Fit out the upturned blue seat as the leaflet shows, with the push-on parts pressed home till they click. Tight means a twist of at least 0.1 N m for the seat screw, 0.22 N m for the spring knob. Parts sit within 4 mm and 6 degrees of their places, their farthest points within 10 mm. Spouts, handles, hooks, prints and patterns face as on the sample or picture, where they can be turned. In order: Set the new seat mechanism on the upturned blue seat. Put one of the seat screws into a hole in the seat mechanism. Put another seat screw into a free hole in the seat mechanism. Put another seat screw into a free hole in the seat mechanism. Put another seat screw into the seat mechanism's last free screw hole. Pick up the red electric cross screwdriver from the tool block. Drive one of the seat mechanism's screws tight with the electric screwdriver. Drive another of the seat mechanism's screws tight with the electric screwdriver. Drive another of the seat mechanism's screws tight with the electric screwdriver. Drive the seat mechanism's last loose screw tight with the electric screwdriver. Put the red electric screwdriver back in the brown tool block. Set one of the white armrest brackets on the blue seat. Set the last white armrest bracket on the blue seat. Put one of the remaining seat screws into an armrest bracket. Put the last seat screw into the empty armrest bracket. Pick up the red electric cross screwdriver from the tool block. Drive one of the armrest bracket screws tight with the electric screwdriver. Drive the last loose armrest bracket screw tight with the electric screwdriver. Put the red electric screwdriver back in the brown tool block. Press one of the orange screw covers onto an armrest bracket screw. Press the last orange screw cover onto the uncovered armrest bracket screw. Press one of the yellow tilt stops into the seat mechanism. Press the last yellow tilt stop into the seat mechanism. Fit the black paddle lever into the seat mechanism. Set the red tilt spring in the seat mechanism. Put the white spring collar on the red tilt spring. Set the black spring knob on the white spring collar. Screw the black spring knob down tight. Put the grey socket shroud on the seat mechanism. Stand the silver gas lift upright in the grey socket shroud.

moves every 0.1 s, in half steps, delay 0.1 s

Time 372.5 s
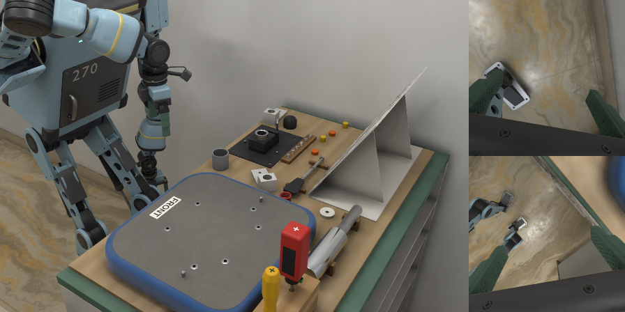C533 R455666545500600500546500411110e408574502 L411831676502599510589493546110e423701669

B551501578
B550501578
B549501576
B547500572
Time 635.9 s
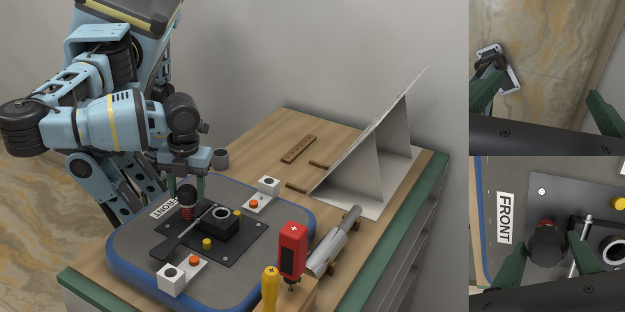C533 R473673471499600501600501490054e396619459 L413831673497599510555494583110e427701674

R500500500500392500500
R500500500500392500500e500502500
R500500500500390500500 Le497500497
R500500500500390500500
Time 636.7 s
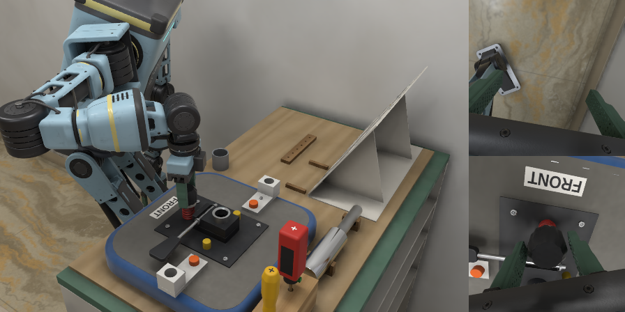C533 R473672471500600501511499599054e396619459 L413831673497599510555494583110e426701674

hold
R500500500500500500460
R500500500500500500460
R500500500500500500460
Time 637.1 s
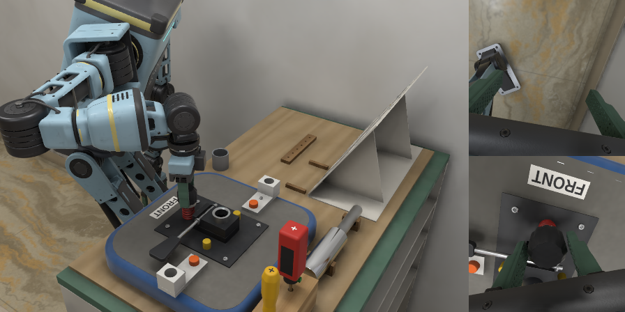C533 R473672471500600501510499599046e396619459 L413831673497599510555494583110e426701674

R500500500500500500490
R500500500500502500490
R500500500500532500490
R500500500500572500500e500504500
R500500500500596500500
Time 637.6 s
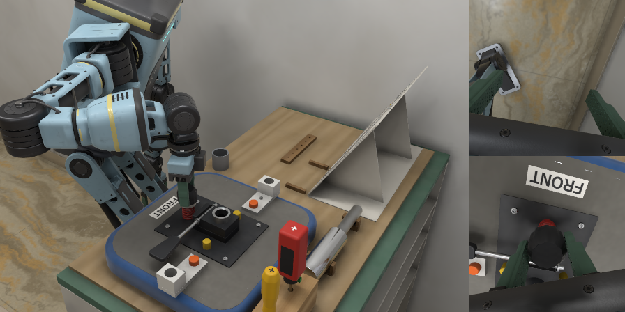C533 R473672471500600501527499596045e396620459 L413831673497599510555494583110e426701674

R500500500499604502500
R500500500499604502500e501502498
R500500500499604502500
R500500500500604500500
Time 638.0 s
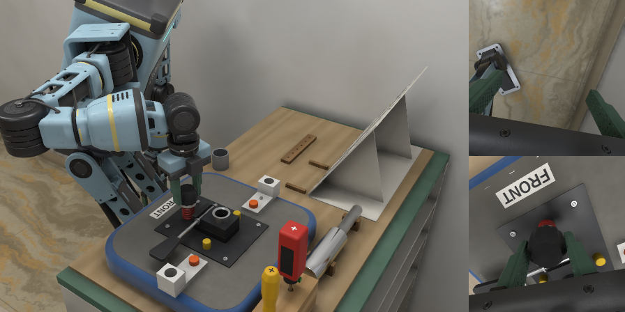C533 R473673471500600501580500559045e396620459 L413831673497599510555494583110e426701673

R500500500500604500500e500502500
R500500500500604500500
R500500500500604500500
R500500500500604500500e500500500
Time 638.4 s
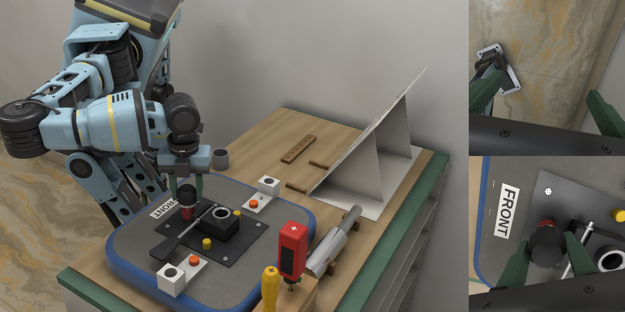C533 R473673471500600501599501486045e396620459 L413831673497599510555494583110e426701673

R500500500500604500500
R500500500500604500500
R500500500500604500500e500502500
R500500500500604500500
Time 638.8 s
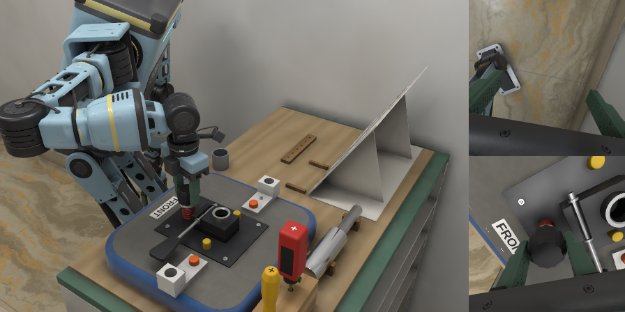C533 R473673471500600501561501421045e396619459 L413831673497599510555494583110e426701673

R500500500500604500500
R500500500502604501500e500502500
R500502500502604501500 Le497500495
R500500500502592501500
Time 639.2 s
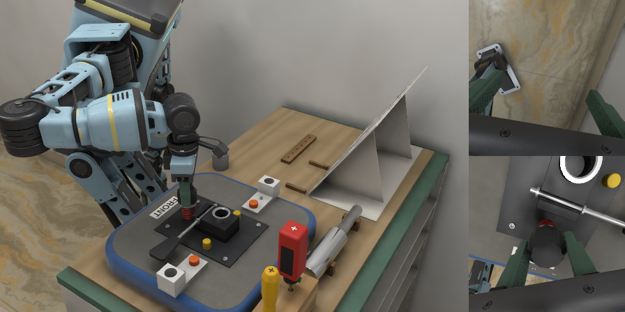C533 R473673471500600501479501402045e396620459 L413831674497599510555493583110e426701673

R500500500502578501500
R500500500502568501500e500504500
R500500500502566501500
R500500500500566500500
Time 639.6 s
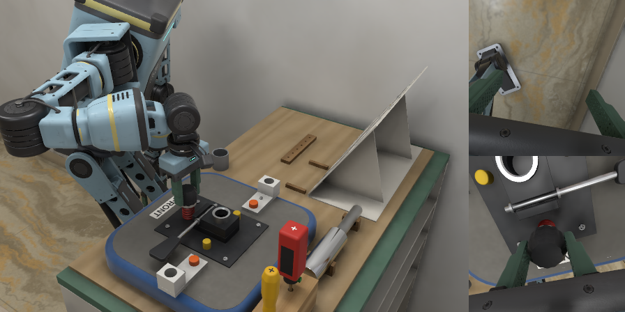C533 R473673471499600501434500425045e396619459 L413831673497599510555494583110e426701673

R500500500500566500500
R500500500500564500500
R500500500500564500500e500506500
R500500500500566500500
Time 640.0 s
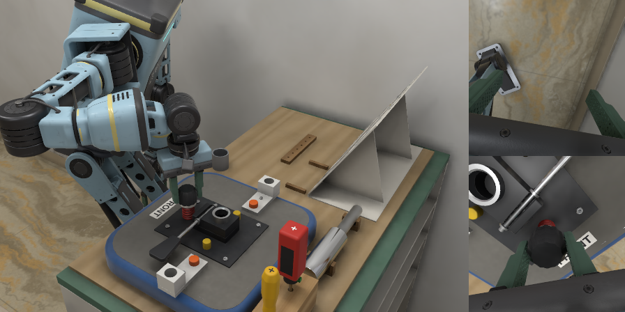C533 R473673471499600501406500465045e396619459 L413831673497599510555494583110e426701673

R500500500500568500500
R500500500500490500500 L500500500
hold
hold
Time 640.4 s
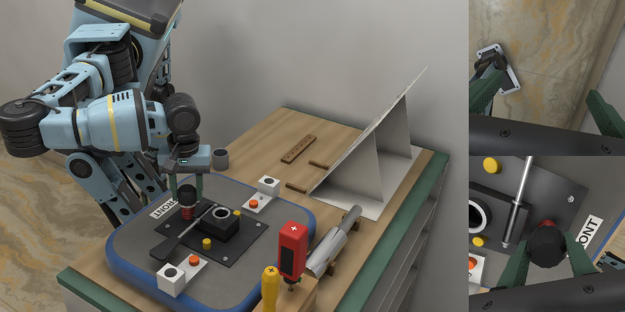C533 R473673471499600501400500492044e396619459 L413831673497599510555494583110e427701674

hold
hold
R500500500500498500510
hold
